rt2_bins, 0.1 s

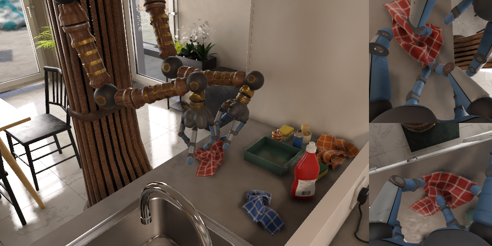R 578 -73 964, 0 0 -100, 92 40 0, 45, tips 0 -32 179, 146 0 157, 0 33 179, -146 0 158. L 619 39 964, -28 -47 -84, -70 -51 51, 0, tips 0 9 180, 116 0 177, 2 -10 179, -115 0 177. Base. Camera 1223 -991 1686, -54 69 -48, 80 60 -3

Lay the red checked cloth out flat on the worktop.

0 129 130 127 128 128 131 198 128 128 128 128 128 128 128 128 128 128 128 128 128 128 128 128 128 128 255 128 128 128 128 128 128 128 128 128 128 128 128 128 128 128
